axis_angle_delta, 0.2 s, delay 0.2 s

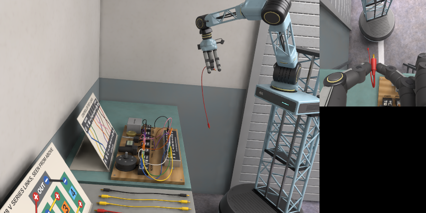R 443 -247 1249, -26 11 -96, 37 93 0, 6, tips 0 -14 175, 30 103 174, 0 15 177, -30 94 176. Base. Camera 1511 1387 1612, -39 -86 -32, -92 38 8

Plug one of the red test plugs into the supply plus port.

position: 2.6 4.4 -9.5; rotation: 0.45 0.87 -0.19 1.3; gripper: 0.0; thumb: 0.0 2.1 -1.0; index: 0.0 0.5 -0.4; middle: 0.0 -3.4 -1.9; ring: 0.0 0.0 0.0
base: 0.0 0.0 0.0
